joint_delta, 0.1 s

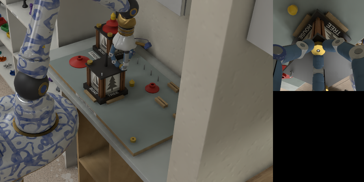R joints -21 15 -21 112 9 57 168, 450 35 158, -4 5 -100, -99 -15 3, 16, tips 0 -16 146, 13 8 146, -15 8 147. Torso joints 549. Base. Camera -397 -1144 1173, 49 62 -62, 81 -58 5

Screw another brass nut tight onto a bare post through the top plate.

R503499504497497504473485t500502499i497499499m503497499 B500500500
